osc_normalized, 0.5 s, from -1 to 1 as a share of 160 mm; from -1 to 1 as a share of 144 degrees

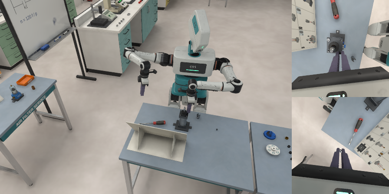R 375 -373 260, 6 -12 -99, 92 40 0, 9. L 406 3 166, 0 0 -100, -99 -14 0, 9. Base. Camera 1636 -54 1348, -74 -17 -65, -20 98 -3

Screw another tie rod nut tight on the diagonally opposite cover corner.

[0.000, 0.000, 0.000, 0.000, 0.000, 0.000, 0.99, 0.000, 0.004, 0.000, 0.000, 0.000, -0.020, 0.70, 0.000, 0.000, 0.000]
